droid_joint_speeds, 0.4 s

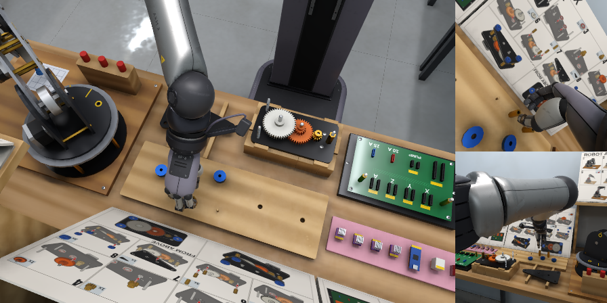R joints 99 32 57 72 -103 -38 52, 657 -147 74, -1 0 -100, 100 2 -1, 18, tips 12 24 105, 20 55 105, 5 54 105, -8 34 55. Torso joints 728. Base. Camera 809 -19 661, -39 -14 -91, -31 95 -2

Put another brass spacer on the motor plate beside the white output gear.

[-0.01, -0.01, -0.01, -0.02, 0.01, 0.01, -0.01, 0.78, 0.000, 0.000, 0.000, 0.000, 0.000, 0.000, 0.000, 0.000, 0.000, 0.000, 0.000, 0.000, 0.000, 0.000, 0.000, 0.000]
